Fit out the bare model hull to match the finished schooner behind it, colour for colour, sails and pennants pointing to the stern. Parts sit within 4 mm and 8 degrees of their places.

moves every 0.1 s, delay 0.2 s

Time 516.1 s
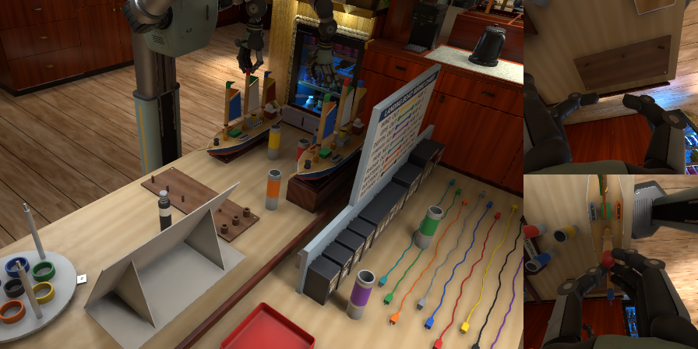C535 R498640634496600502419496559000t500489644i523510646m500505646r477505647e452543579 L574662672500600499444500583032t500526629i523397629m500476631r477397629e538564734

hold
Rt500506498i500497499m500497499r500497499
Rt500502500i500499500m500499500r500499500
Rt500499500i500500499m500501500r500501500
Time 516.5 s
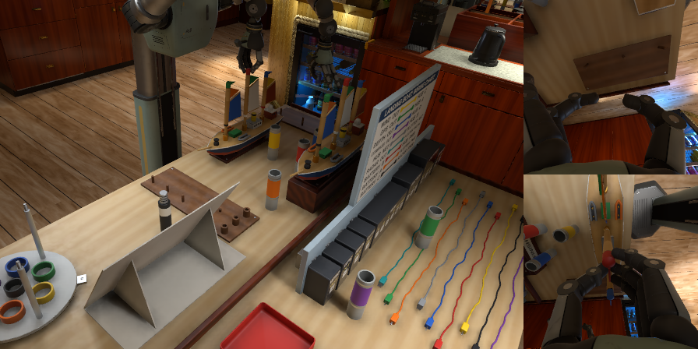C535 R498640634497600502419496559000t500489644i523510647m500505646r477505647e452543579 L574662672500600499444500583032t500526629i523397629m500476631r477397629e538564734

Ri500501500r500501500
Rt500499500m500501500r500502500
Rt500499500i500501500m500501500r500502500
Rt500497500i500503500m500503500r500504500
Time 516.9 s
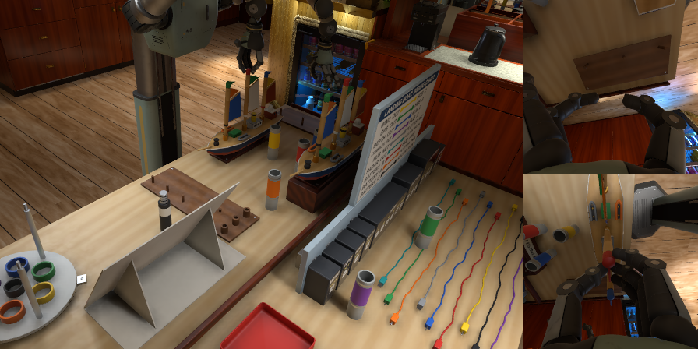C535 R498640634497600502419496559001t500487645i523511646m500506646r477506647e453543579 L574662672500600499444500583032t500526629i523397629m500476631r477397629e538564734

Rt500492500i500508500m500509500r500508500
Rt500490500i500509500m500512500r500512500
Rt500493500i500506500
Rt500497500i500502500
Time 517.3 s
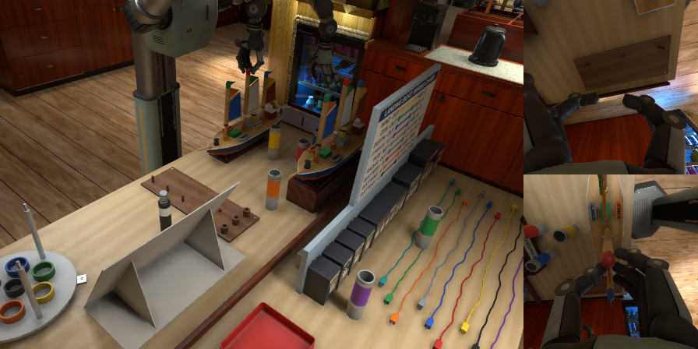C535 R498640634497600502419496559010t500483645i523516647m500511646r477511647e453543579 L574662672500600499444500583032t500526629i523397629m500476631r477397629e538564734

hold
R499498499
R499493499
R498487500
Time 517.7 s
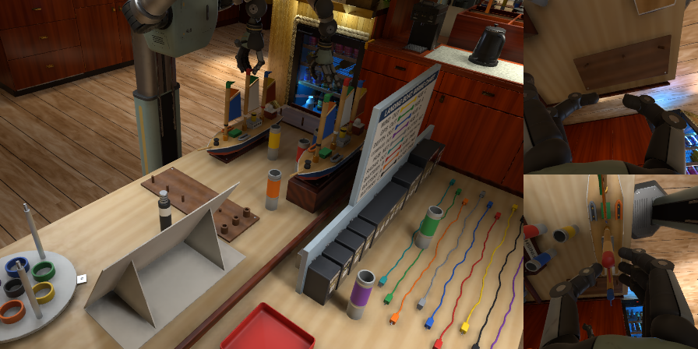C535 R498640634497600502419496559023t500478645i523520647m500519646r477519647e453543579 L574662672500600499444500583032t500526629i523397629m500476631r477397629e538564734

R498484500
R498484500
R498489500
hold
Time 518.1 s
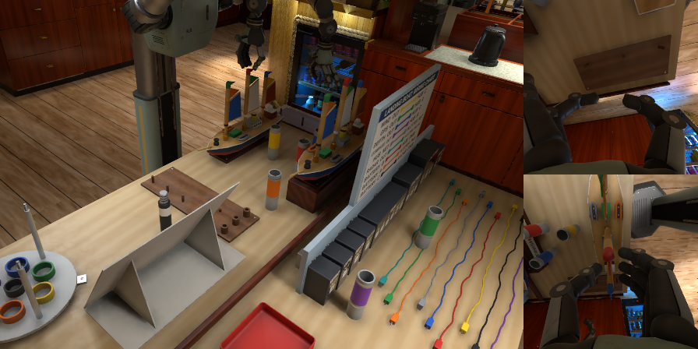C535 R498634634497600502419496559023t500478645i523520647m500519646r477519647e451541579 L574662672500600499444500583032t500526629i523397629m500476631r477397629e538564734

hold
hold
hold
R502499487500505500500t500499500i500502500m500502500r500502500e496499496
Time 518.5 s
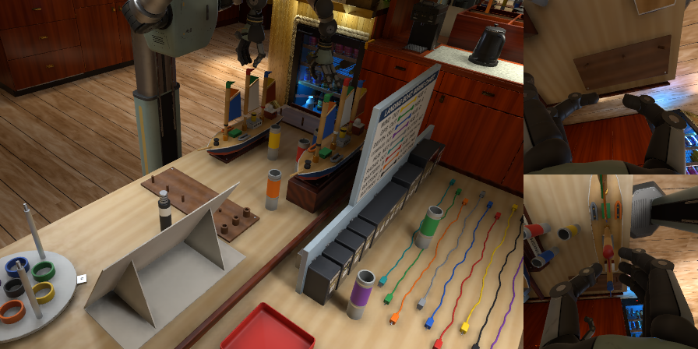C535 R498633634497600502419496559023t500478645i523520647m500519646r477519647e450540580 L574662672500600499444500583032t500526629i523397629m500476631r477397629e538564734

R506498472500511500500t500495500i500505500m500506500r500506500
R510497461500515499500t500492500i500509500m500509500r500509500
R511498455499517499500t500489500i500511500m500511500r500511500
R512498452499519499500t500490500i500509500m500509500r500509500
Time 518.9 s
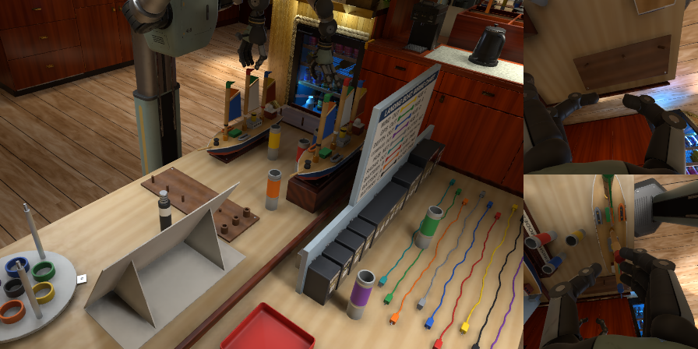C535 R501632626497600502426496567028t500476645i523522647m500522647r477522647e448540577 L574662672500600499444500583032t500526629i523397629m500476631r477397629e538564734

R513497453499519499500i500506500e491503489
R513497454499519499500e492496497
R513497453498519499500e494496499
R512499456498518499500e499503497
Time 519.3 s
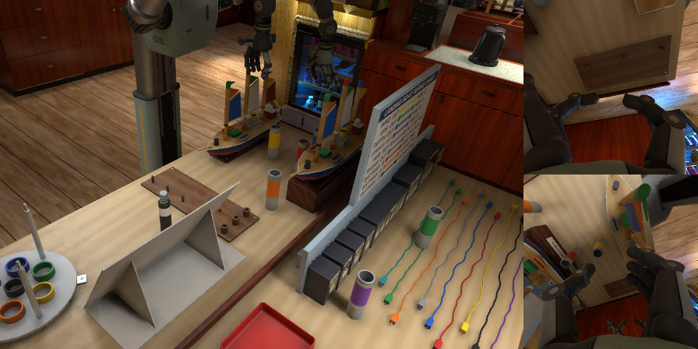C535 R506632608498600502444497583047t500467645i523532647m500532647r477532647e443542571 L574662672500600499444500583032t500526629i523397629m500476631r477397629e538564734

R511502459499517499500e503508495
R508509468499513499500
R505513479499508500500
R501509491
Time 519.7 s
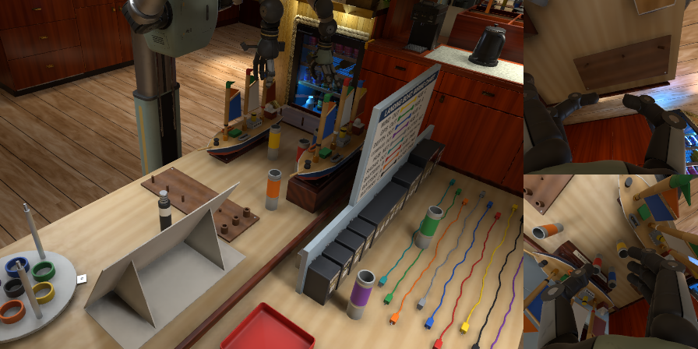C535 R513632589499600501469499595049t500465645i523533647m500533647r477533647e441542569 L574662672500600499444500583032t500526629i523397629m500476631r477397629e538564734

R499502499499501499500
R498499501
hold
hold
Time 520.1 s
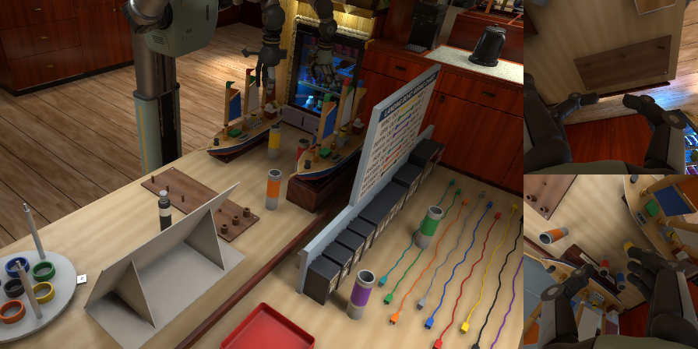C535 R514636583500600500477500597049t500465645i523533647m500533647r477533647e442545567 L574662672500600499444500583032t500526629i523397629m500476631r477397629e538564734

hold
hold
R500500501
hold
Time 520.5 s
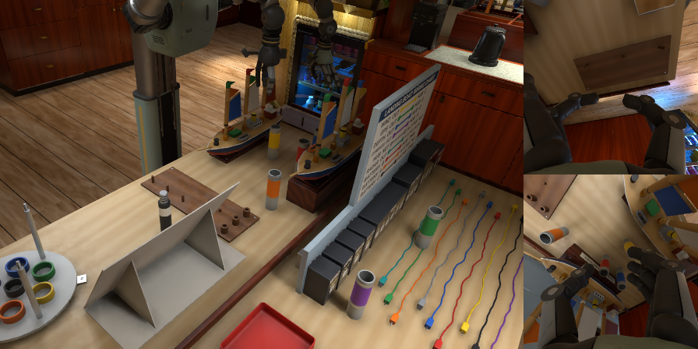C535 R514635583500600500477500597049t500465645i523533647m500533647r477533647e442545567 L574662672500600499444500583032t500526629i523397629m500476631r477397629e538564734

hold
hold
R498499500
hold
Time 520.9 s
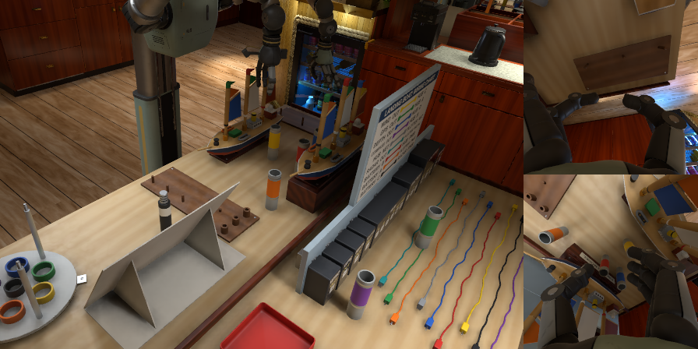C535 R515636583500600500477500597049t500465645i523533647m500533647r477533647e443545567 L574662672500600499444500583032t500526629i523397629m500476631r477397629e538564734

hold
hold
hold
hold
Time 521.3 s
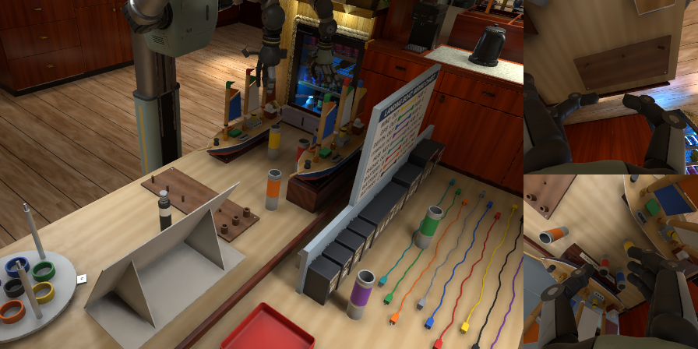C535 R515636583500600500477500597049t500465645i523533647m500533647r477533647e442545567 L574662672500600499444500583032t500526629i523397629m500476631r477397629e538564734

hold
hold
hold
hold
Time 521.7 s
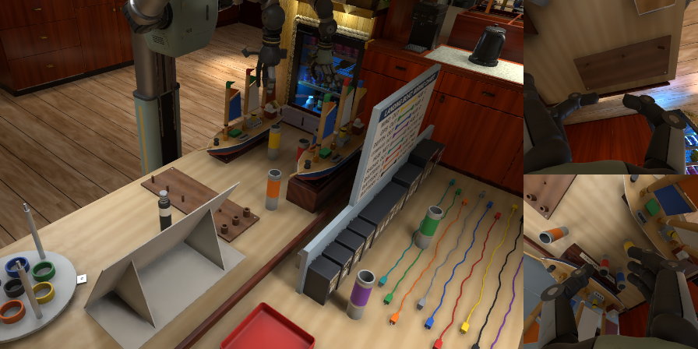C535 R515636583500600500477500597049t500465645i523533647m500533647r477533647e442545567 L574662672500600499444500583032t500526629i523397629m500476631r477397629e538564734

done
